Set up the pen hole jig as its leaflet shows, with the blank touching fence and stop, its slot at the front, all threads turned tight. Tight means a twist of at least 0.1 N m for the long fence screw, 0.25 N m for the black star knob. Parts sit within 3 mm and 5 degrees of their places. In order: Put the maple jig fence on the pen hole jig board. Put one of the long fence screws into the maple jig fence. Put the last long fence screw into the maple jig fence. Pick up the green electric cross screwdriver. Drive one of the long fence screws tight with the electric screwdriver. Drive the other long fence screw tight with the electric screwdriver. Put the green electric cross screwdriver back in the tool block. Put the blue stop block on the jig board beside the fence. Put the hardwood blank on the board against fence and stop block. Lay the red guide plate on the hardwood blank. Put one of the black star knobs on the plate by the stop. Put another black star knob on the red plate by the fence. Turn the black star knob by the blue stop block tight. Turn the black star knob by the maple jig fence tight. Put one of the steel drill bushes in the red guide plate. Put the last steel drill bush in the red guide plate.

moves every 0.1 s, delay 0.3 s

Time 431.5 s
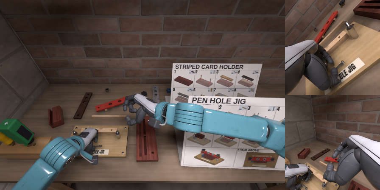C544 R484592320427568494472479594010t517529606i518565608m507544575e598575288 L448639313500600502499502400006t517468606i518438608m506457574e406607229 E500545

hold
hold
L500501500
hold
L500502500
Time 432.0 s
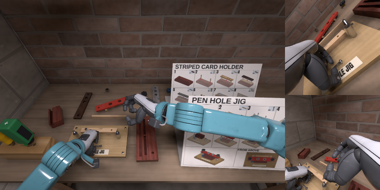C544 R484592320427568494472479594010t517529606i518565608m507544575e598575288 L448640313500600505499505400006t517468606i518438608m506457574e406607227 E500545

L500502500
L500502500
hold
hold
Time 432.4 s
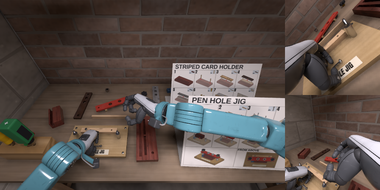C544 R484592320427568494472479594010t517529606i518565608m507544575e598575288 L448640313500600505499505400006t517468606i518438608m506457574e406607227 E500545

hold
L500501500
hold
L500501500
L500501500
L500502500
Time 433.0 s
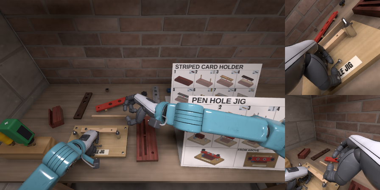C544 R484592320427568494472479594010t517529606i518565608m507544575e598575288 L448641313500600505499505400006t517468606i518438608m506457574e406607227 E500545

hold
L500502500
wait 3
L500501500t500496501i500505500
hold
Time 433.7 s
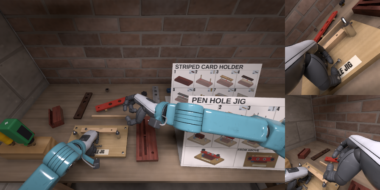C544 R484592320427568494472479594010t517529606i518565608m507544575e598575288 L448641314500600505499505400006t517468606i518438608m506457574e406607227 E500545

Li500505500
Li501505500
Lt501498500i501505500
Lt500498500i500505500
Lt500498500i500504500
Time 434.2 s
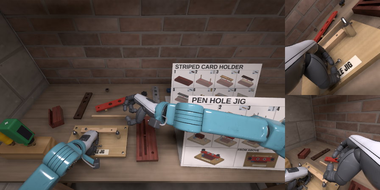C544 R484592320427568494472479594010t517529606i518565608m507544575e598575288 L448641313500600505499505400000t517464606i518443608m506457574e406607227 E500545

Lt500502500i500501500
Lt500500499i500502499
Lt501498498i501503498m500500497
hold
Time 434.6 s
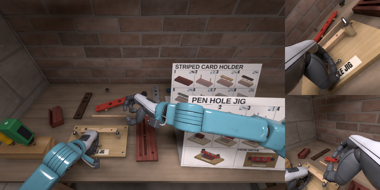C544 R484592320427568494472479594010t517529606i518565608m507544575e598575288 L448641314500600505499505400000t518463607i519447608m506457574e406607227 E500545

Lt500497499m500500497
Li500503499m500500497
Lm500500497
Lm500500497
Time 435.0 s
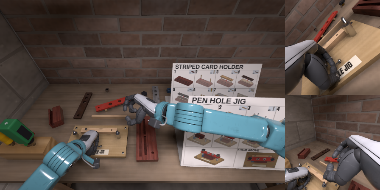C544 R484592320427568494472479594010t517529606i518565608m507544575e598575288 L448642313500600505499505400000t518463605i520448607m506457571e406607227 E500545

Lm500500497
hold
Lm500499498
hold
L499502500
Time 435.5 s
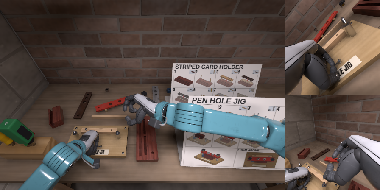C544 R484592320427568494472479594010t517529606i518565608m507544575e598575288 L448641313500600505499505400000t518463606i519448608m506456566e406607227 E500545

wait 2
L500500500
L500498500
L500495500
L499492500
L499490500
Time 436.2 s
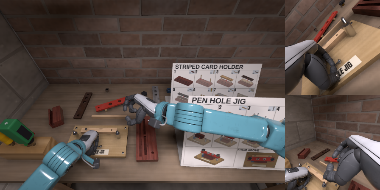C544 R484592320427568494472479594010t517529606i518565608m507544575e598575288 L448641313500600505499505400000t518463606i519448608m506455565e406607227 E500545

L500490501
L500493501
L500496500
L500498500
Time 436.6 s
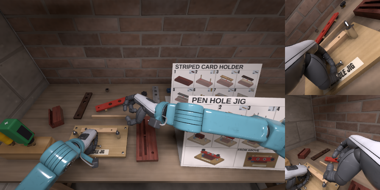C544 R484592320427568494472479594010t517529606i518565608m507544575e598575288 L448638313500600505499505400000t517463606i519448608m506455565e406607228 E500545

L500499500
hold
Lt501497499i501504498m500500499
hold
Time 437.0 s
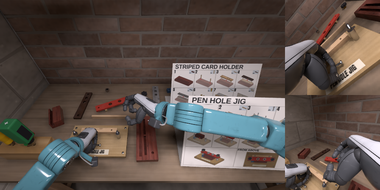C544 R484592320427568494472479594010t517529606i518565608m507544575e598575288 L448636314500600505499505400000t517463606i519448608m506455565e406607229 E500545

R498501500t500501499i500498499m500500499 L500497500
R496504500t500504499i500496499m500500497 L500492500
R491508499500501501500t500501500i500499500m499500500 L500487501500499497500
R486512498499503502500t500503499i500498499m500500499 L500484502499498490500
R483514498t500499501i500501501m500500502 L500484503499497485500
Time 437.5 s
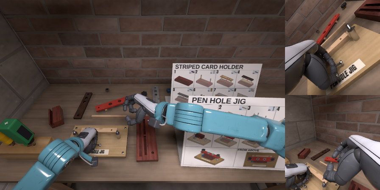C544 R484592320427568494472479594009t517530606i518564608m507544574e597576288 L448636313500600505499505400000t518463606i520449608m506455564e406607229 E500545

R481516499500503501500m500500501 L501488504499496483500
R481516499500503501500 L501492504500496482500
R481516498499503502500 L501493503500496481500
R481516498499503502500 L500493503500496481500
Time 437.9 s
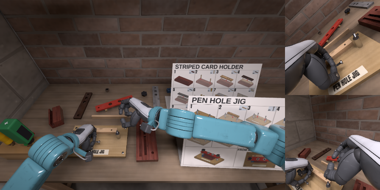C544 R479596320426567495475479595005t517532606i518562607m506544573e592581287 L448630314512599505502504400000t518463606i520449608m506455564e404606229 E500545

R481516498500503502500e480516494 L501493503501495482500
R482516498500503502500e481514493 L501493504501495482500
R482516498499503502500e480515492 L501493503501495482500
R482516498499503501500e479515490 L501493503502496482500
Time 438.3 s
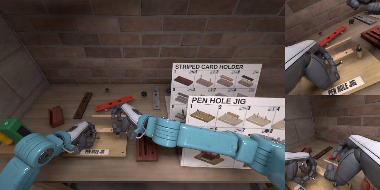C544 R471603319424565498479480596007t517531607i518563608m506544574e583589284 L450626316538592506509502400000t518463606i520449608m506455564e404605226 E500545

R482516499500504501500e479514490 L502494503502496482500
R484513499500503502500 L501495503502496484500
R489510499500502501500 L500496502502496488500
R494506500 L500498501501498493500
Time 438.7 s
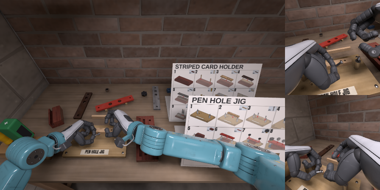C544 R463610319423564500484480597007t517531607i518563608m506544574e575595281 L451623317560579511516501401000t518463606i520449608m506455564e405605221 E500545

hold
hold
R500500500
hold
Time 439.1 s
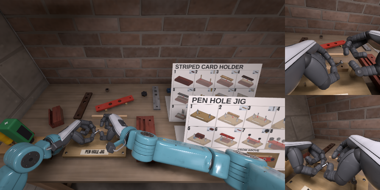C544 R458614319422563503487480597007t517531607i518563608m506544574e570599278 L452620318572567515521500402000t518463606i520449608m506455564e406605218 E500545

hold
R499501500
R497502500
R495504499500500499500
R494506499
R494507500500500499500
